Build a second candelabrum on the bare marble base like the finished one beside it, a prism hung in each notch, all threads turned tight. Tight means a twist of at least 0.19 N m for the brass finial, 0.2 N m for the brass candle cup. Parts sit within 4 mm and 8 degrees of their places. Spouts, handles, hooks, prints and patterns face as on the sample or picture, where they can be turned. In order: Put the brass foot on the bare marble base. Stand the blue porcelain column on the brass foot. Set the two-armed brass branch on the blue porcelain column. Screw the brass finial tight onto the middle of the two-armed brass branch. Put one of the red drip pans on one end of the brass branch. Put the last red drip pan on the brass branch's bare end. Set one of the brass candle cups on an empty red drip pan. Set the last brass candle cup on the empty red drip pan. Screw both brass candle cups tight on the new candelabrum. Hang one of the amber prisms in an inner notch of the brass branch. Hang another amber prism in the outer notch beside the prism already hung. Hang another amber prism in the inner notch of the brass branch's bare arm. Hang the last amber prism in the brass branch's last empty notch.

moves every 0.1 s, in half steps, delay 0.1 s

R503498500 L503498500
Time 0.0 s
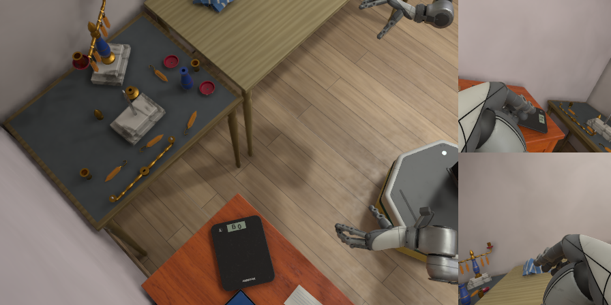C568 R601872520416546470451462579104t509490633i525612635m507613635r489613631e668790556 L566855337449552568583511554104t509510633i525388635m507387635r489387631e693859294

R503504500 L503504500
R503518500e500520500 L504518498e500518500
R502532497e500536500 L504534498e500536500
R502542497e500544500 L501542498e498544499
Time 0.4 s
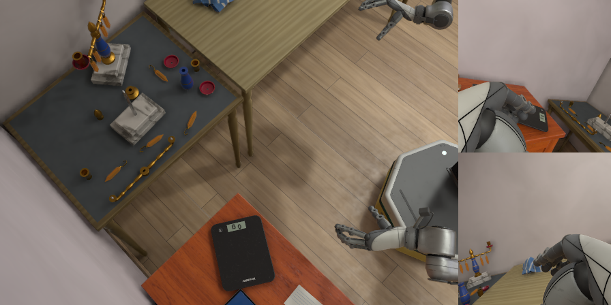C568 R601875520416546470451462579104t509490633i525612635m507613635r489613631e669792556 L566858337449552568583511554104t509510633i525388635m507387635r489387631e693860294

R501540498e500542500 L501540498e497542500
R503532500e497534500 L503532500e498538499
R503514500 L503516500e498522499
hold
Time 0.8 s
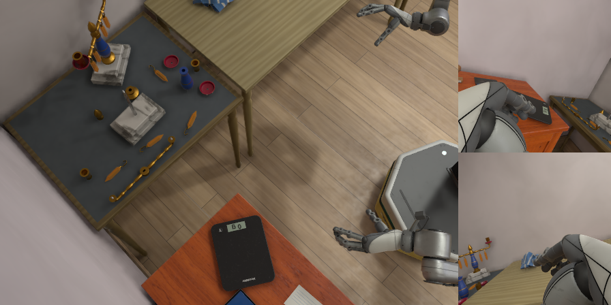C568 R601883520416546470451462579104t509490633i525612635m507613635r489613631e669800556 L566866338449552568583511554104t509510633i525388635m507387635r489387631e693869294

hold
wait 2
L503498500
L502492501504500501500
L501482506513500499500e495496496
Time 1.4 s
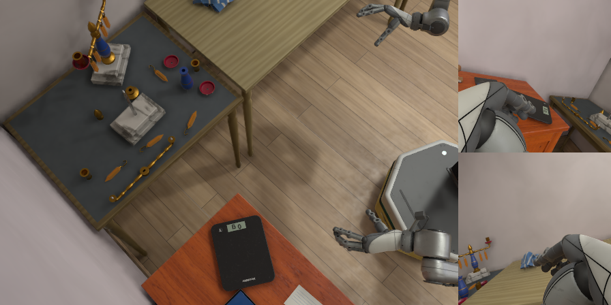C568 R601883520416546470451462579104t509490633i525612635m507613635r489613631e668801556 L566866337449552568583511554104t509510633i525388635m507387635r489387631e693870294

L502472511523500499500e494492491
L503458517534502500500e494490488
L503444520544502500500e491488486
L504432522554502497500e486484482
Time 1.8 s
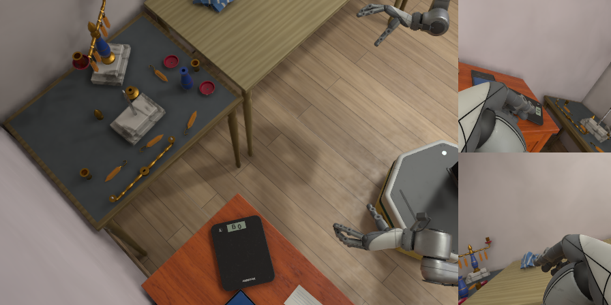C568 R601883520416546470451462579104t509490633i525612635m507613635r489613631e668801556 L565860340449540576584502555104t509510633i525388635m507387635r489387631e692868292

L505420521565504493500e485480479
L504410515574504490500e482476477
L503402510585504485500e482474474
L503398500591506480500e483470473
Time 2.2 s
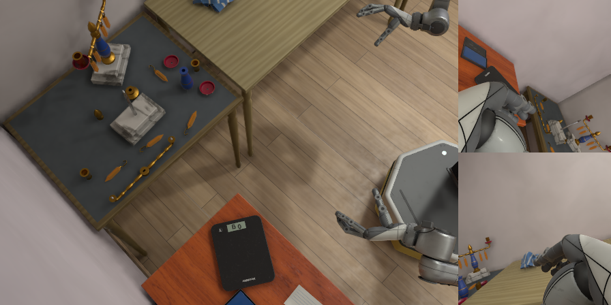C568 R601883520416546470451462579104t509490633i525612635m507613635r489613631e668801556 L566842345452504588584473547104t509510633i525388635m507387635r489387631e688864288

L501394488599508476500e481466471
L498394476605510468500e480464470
L491400464611510459500e478464472
L484408451616512456500e480462473
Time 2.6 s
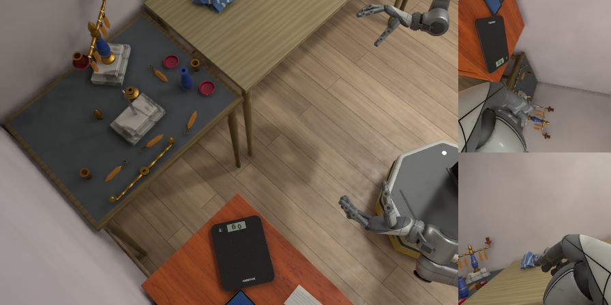C568 R601883520416546470451462579104t509490633i525612635m507613635r489613631e668801556 L565817343451452573576435508104t509510633i525388635m507387635r489387631e684857281

L478420442620512451500e480460473
L469434433623514443500e480458473
L463452431625514440500e482456474
L460468429626512436500e483454475
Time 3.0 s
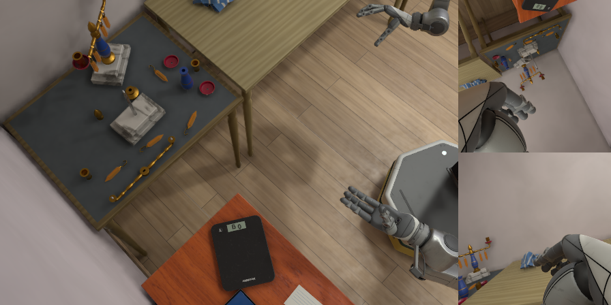C568 R601883520416546470451462579104t509490633i525612635m507613635r489613631e668801556 L559799329432430522546435440104t509510633i525388635m507387635r489387631e680847275

L461486432625512433500e486452475
L461500435628510432500
L465512440627506431500
L469522448624502432500
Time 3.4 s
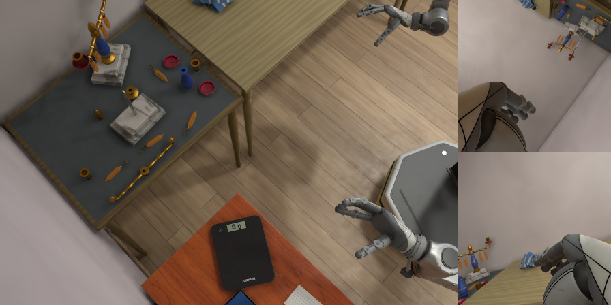C568 R601883520416546470451462579104t509490633i525612635m507613635r489613631e668801556 L548797312406474480521500402104t509510633i525388635m507387635r489387631e677836269

L474530454621500432500
L482534460619496435500
L489534465613490436500
L494534471609486438500e499450482
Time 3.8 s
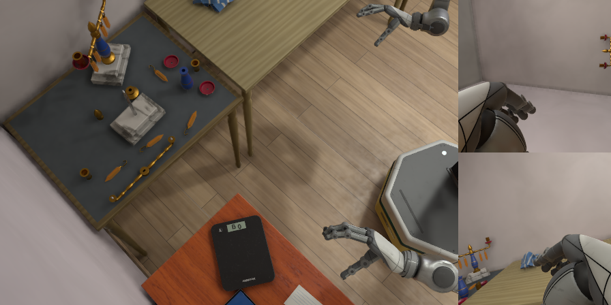C568 R601883520416546470451462579104t509490633i525612635m507613635r489613631e668801556 L542808302412547492543570443104t509510633i525388635m507387635r489387631e675823263

L502534474602482441500e500450483
L505532476594480445500e501456486
L507528480586478449500e502456487
R503498500 L510524483578476453500e503462490
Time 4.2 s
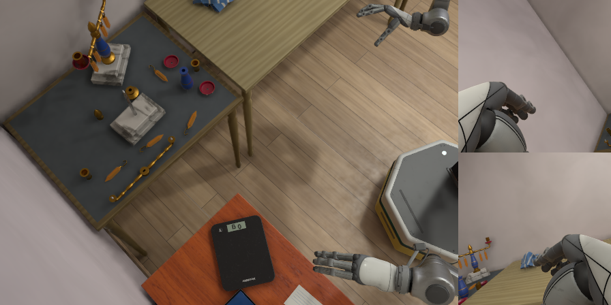C568 R601883520416546470451462579104t509490633i525612635m507613635r489613631e668801556 L542815298435572525574567498104t509510633i525388635m507387635r489387631e676815260

L513520485568476458500e504466491
L514518488560478462500e503470492
L513516489551480468500e502474494
L511512491542482473500e501478496
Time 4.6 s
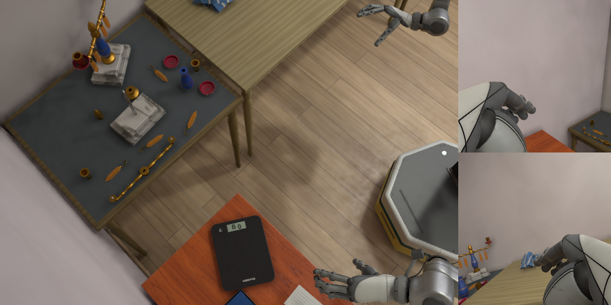C568 R601883520416546470451462579104t509490633i525612635m507613635r489613631e668801556 L545821297451569554587530540104t509510633i525388635m507387635r489387631e677808258

L510510493531486478500
L509506494522490484500
L508502496514492491500
L506500499506496495500
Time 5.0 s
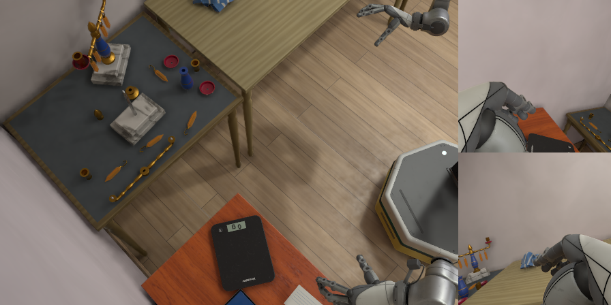C568 R601883520416546470451462579104t509490633i525612635m507613635r489613631e668801556 L546823295456560566584502554104t509510633i525388635m507387635r489387631e677805257

hold
hold
hold
hold
L504498498
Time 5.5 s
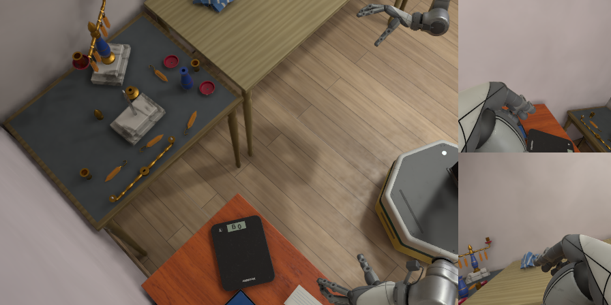C568 R601883520416546470451462579104t509490633i525612635m507613635r489613631e668801556 L547823296456560567583499555104t509510633i525388635m507387635r489387631e677804257

L504496498
L506496499
hold
hold
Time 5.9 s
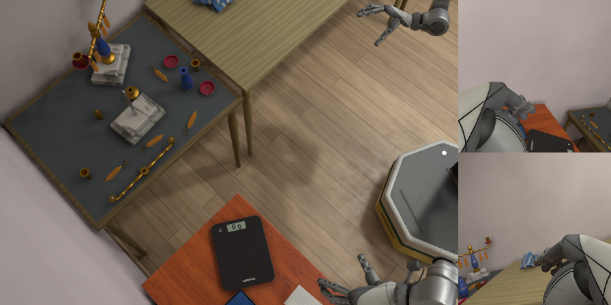C568 R601883520416546470451462579104t509490633i525612635m507613635r489613631e668801556 L547823295456560567583500555104t509510633i525388635m507387635r489387631e678804257

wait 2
R497498500494502501500
R487498501486506505500
R477498501478512506500
R469496505470516508500e492518497
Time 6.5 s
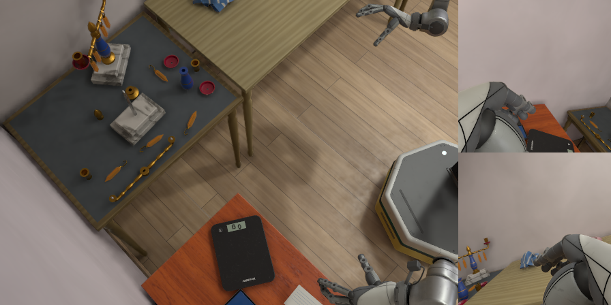C568 R600883520415544470453465581104t509490633i525612635m507613635r489613631e669802556 L547823295456560567583500555104t509510633i525388635m507387635r489387631e678804257

R461496506460518511500e488520496
R453496508451522514500e489528495
R445496507441526517500e492534494
R440496508433530521500e486538492
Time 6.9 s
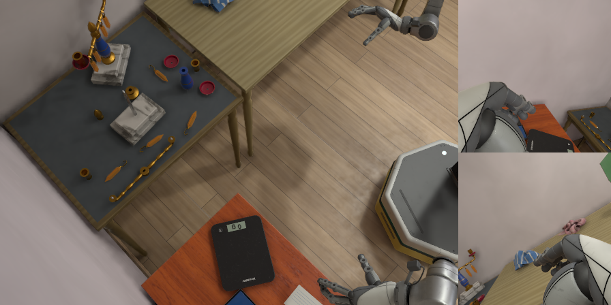C568 R591882522408528471467488594104t509490633i525612635m507613635r489613631e667806555 L547823295456560567583500555104t509510633i525388635m507387635r489387631e678804257

R437496509425534522500e483540490
R435498507418538524500e479544488
R434502506410540529500e475548484
R432506502405542532500e471550482
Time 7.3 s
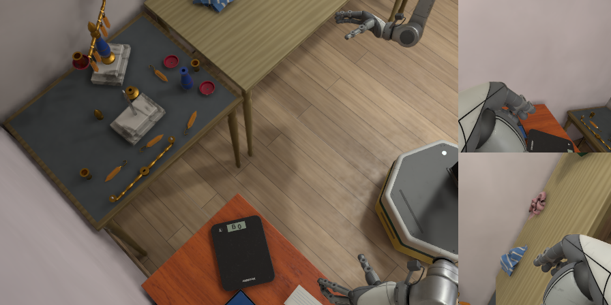C568 R576881524401500487488538592104t509490633i525612635m507613635r489613631e664815553 L547823295456560567583500555104t509510633i525388635m507387635r489387631e678804257

R434512496399546533500e462550477
R436518486394548534500e459550475
R437522471388552535500e457550471
R437524457387554534500e452548468
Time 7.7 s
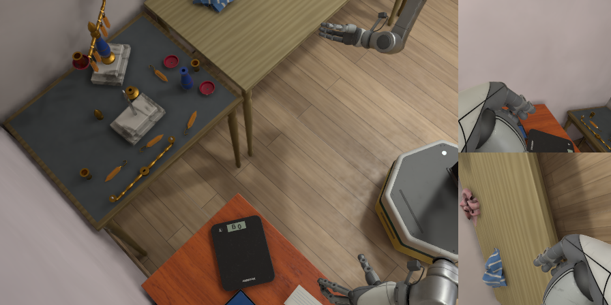C568 R561883525407481530495590543104t509490633i525612635m507613635r489613631e657826549 L547823295456560567583500555104t509510633i525388635m507387635r489387631e678804257

R439526438385556533500e447546464
R441528418383558529500e444544462
R442522399381558525500e442538458
R444512380381558517500e438534455 L503498500
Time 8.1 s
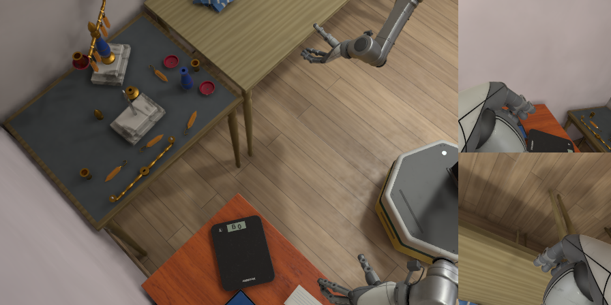C568 R549891514432507573473590466104t509490633i525612635m507613635r489613631e646837541 L547823295456560567583500555104t509510633i525388635m507387635r489387631e678804257

R447500362383558511500e438530453
R452486349385558505500e438526450
R456468339388554498500e438520450
R460452337393550491500e440516449
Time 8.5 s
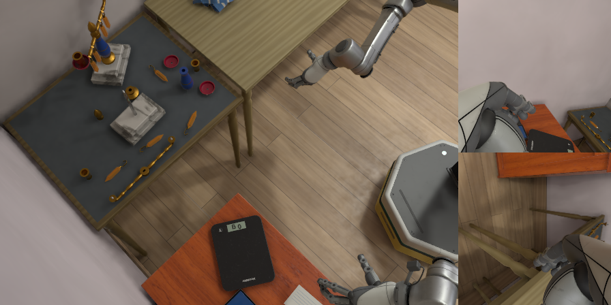C568 R538894484462567564440535428104t509490633i525612635m507613635r489613631e633844530 L547823295456560567583500555104t509510633i525388635m507387635r489387631e678804257

R467438338399546486500e442512448
R475424344404542479500e446510448
R483416354412536475500e449506451
R489410366418530473500e452502453
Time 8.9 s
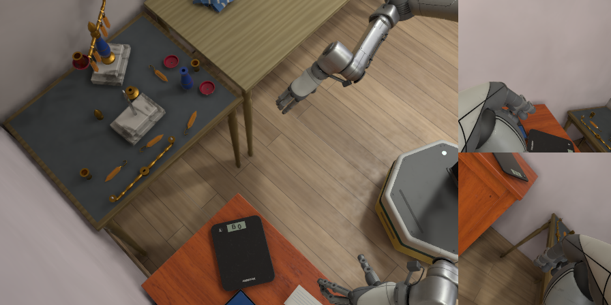C568 R531883447486599508417493445104t509490633i525612635m507613635r489613631e621847519 L547823295456560567583500555104t509510633i525388635m507387635r489387631e678804257

R495408380427524472500e457500457
R499410396437520471500e462500457
R502418412447516471500e465498463
R506426428454512474500e472498467
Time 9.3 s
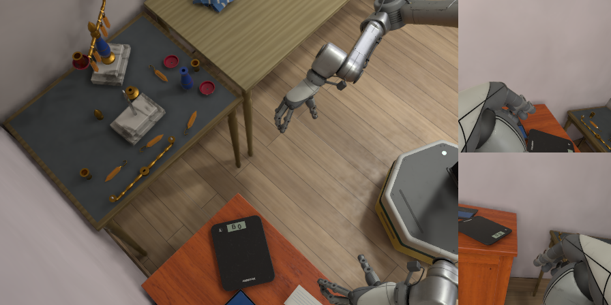C568 R530861415506587452405490470104t509490633i525612635m507613635r489613631e610846508 L547823295456560567583500555104t509510633i525388635m507387635r489387631e678804257

R507436443462508477500e477498474
R506448457471506482500e482498477
R506464472479504488500e486498482
R503478485487502493500e491498489
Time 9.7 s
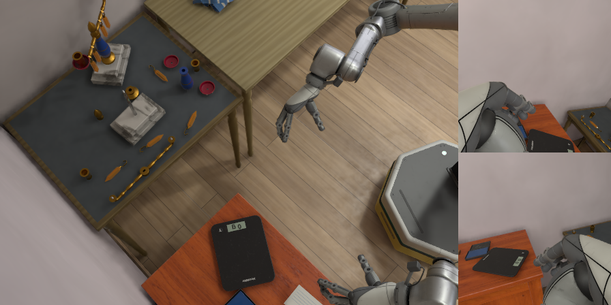C568 R531849403515572432403498477104t509490633i525612635m507613635r489613631e606846504 L547823295456560567584500555104t509510633i525388635m507387635r489387631e678804257

R502490494
hold
hold
hold
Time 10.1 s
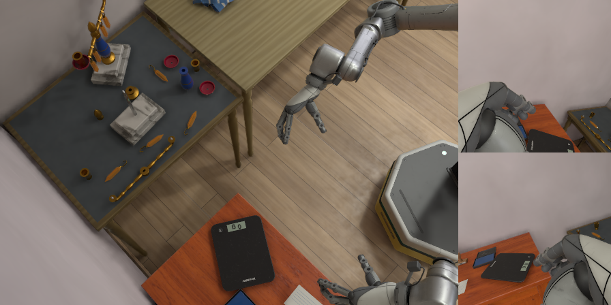C568 R532846400516568428402500478104t509490633i525612635m507613635r489613631e605846503 L547823295456560567584500555104t509510633i525388635m507387635r489387631e678804257

hold
R503498502
R505498504
hold
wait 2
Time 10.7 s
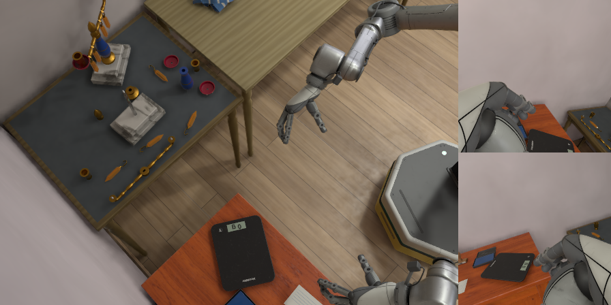C568 R532846401516568428402500478104t509490633i525612635m507613635r489613631e606846504 L547823295456560567584500555104t509510633i525388635m507387635r489387631e678804257

hold
B503500498
B508500496
B512499494
B515499491
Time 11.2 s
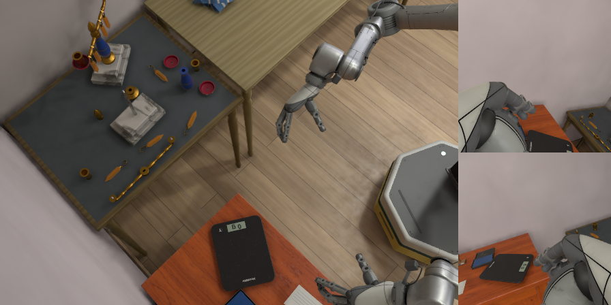C568 R530845402515568428402500479104t509490633i525612635m507613635r489613631e605846504 L545822296457560567584500554104t509510633i525388635m507387635r489387631e676804257

B519499489
B524499487
B527498485
B530498483
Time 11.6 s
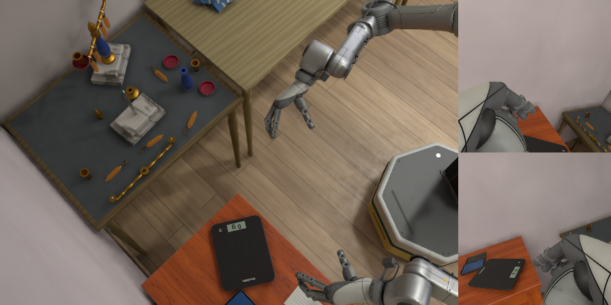C568 R521846405513568428402500482104t509490633i525612635m507613635r489613631e600846505 L532823299459560569586500551104t509510633i525388635m507387635r489387631e663804256

B534498481
B538497479
B540497477
B542497476
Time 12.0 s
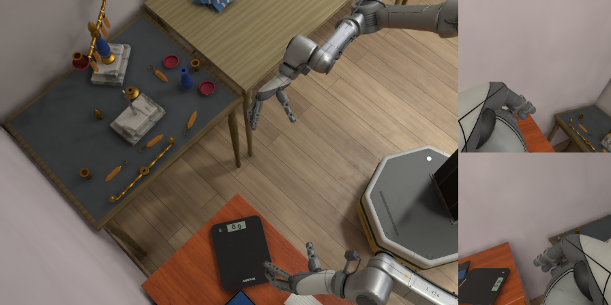C568 R507846413509568427401500488104t509490633i525612635m507613635r489613631e592846507 L511823306463560571589500546104t509510633i525388635m507387635r489387631e640804255

B545497475
B548496473
B550496472
B552496471
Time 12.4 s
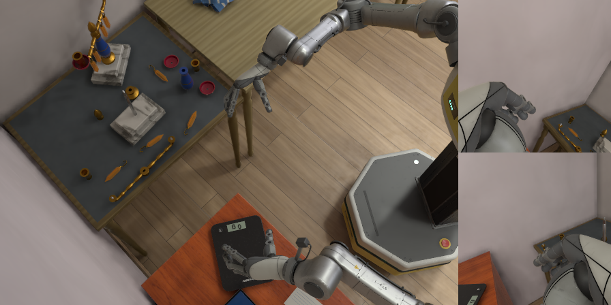C568 R486846425502568427400500497104t509490633i525612635m507613635r489613631e578846512 L480823319470560574592500538104t509510633i525388635m507387635r489387631e602804257

R502498501 B553496470
B555496469
B555496469
B556495469
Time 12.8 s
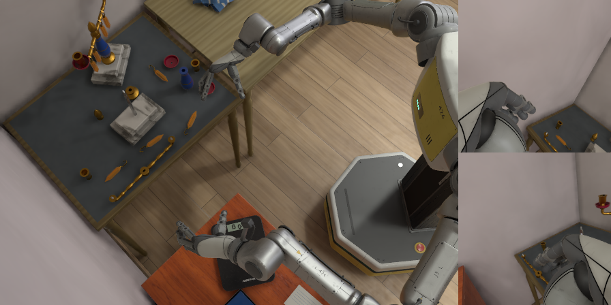C568 R468846438496568427400500505104t509490633i525612635m507613635r489613631e568846517 L454823333476560576595500530104t509510633i525388635m507387635r489387631e574804260

B557495468
B557495468
B556496468
B556496469
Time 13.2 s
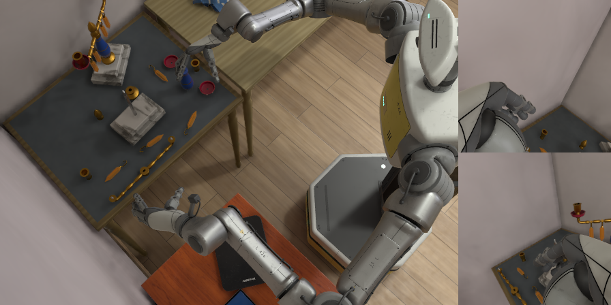C568 R448846456489568428401500515104t509490633i525612635m507613635r489613631e555846524 L424823352483560578598500521104t509510633i525388635m507387635r489387631e537804268

B555496469
B554496470
B552496471
B551496472
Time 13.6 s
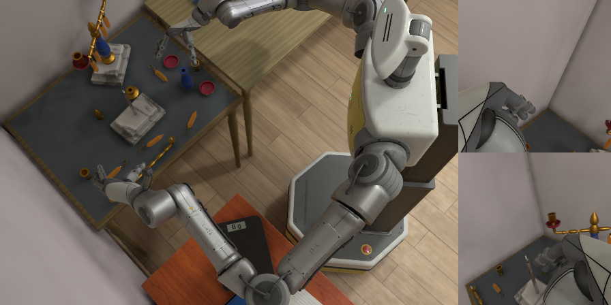C568 R428846476482568429403500525104t509490633i525612635m507613635r489613631e540846535 L393823375491560579599500511104t509510633i525388635m507387635r489387631e493804282

B549496472
B547496473
B544497475
B541497477
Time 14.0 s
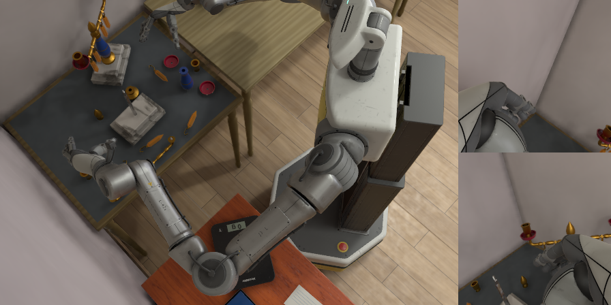C568 R416846492477568431405500532104t509490633i525612635m507613635r489613631e533846541 L374823394497560580600500504104t509510633i525388635m507387635r489387631e470804292

B538497478
B535497480
B532498482
B529498484
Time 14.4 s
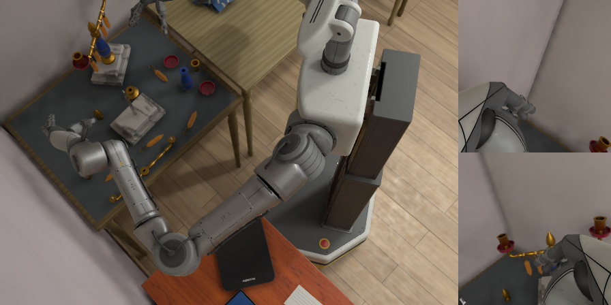C568 R406846506472568432407500538104t509490633i525612635m507613635r489613631e526846548 L358823411502560580600500497104t509510633i525388635m507387635r489387631e447804303

B526499486
B522499488
B517499490
B513499493
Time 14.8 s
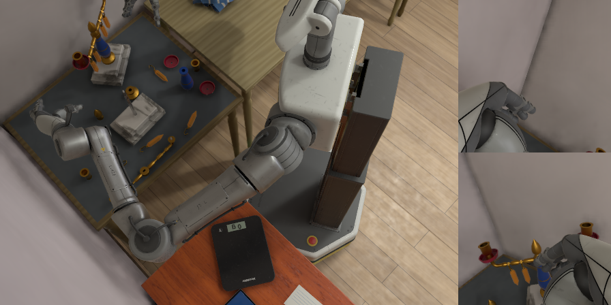C568 R399846517470568433409500542104t509490633i525612635m507613635r489613631e521846554 L347823424506560580600499493104t509510633i525388635m507387635r489387631e429804314

B510499495
B506500497
hold
hold
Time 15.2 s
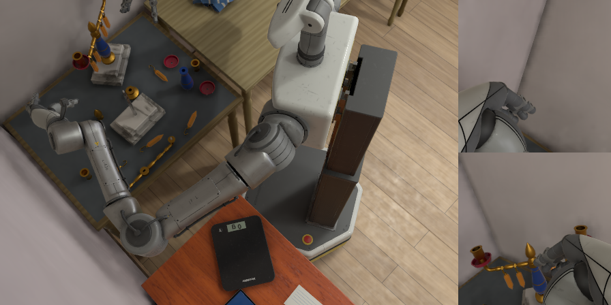C568 R398846519469568434409500542104t509490633i525612635m507613635r489613631e520846555 L345823427507560580600500492104t509510633i525388635m507387635r489387631e425804316

hold
hold
hold
hold
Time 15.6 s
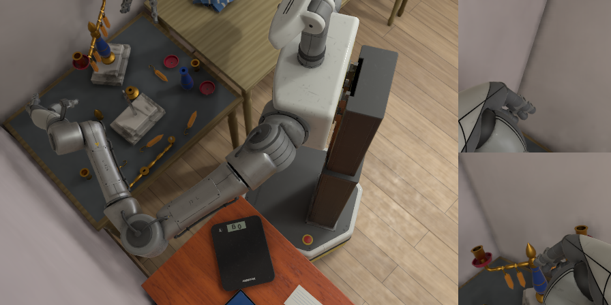C568 R398846519469568434409500542104t509490633i525612635m507613635r489613631e520846555 L345823426506560580600500492104t509510633i525388635m507387635r489387631e425804316

Ri499500500m500496500
Ri497500500m499475496r499483501
Ri494500500m499446477r499454491
Ri493500500m500445459r500435460
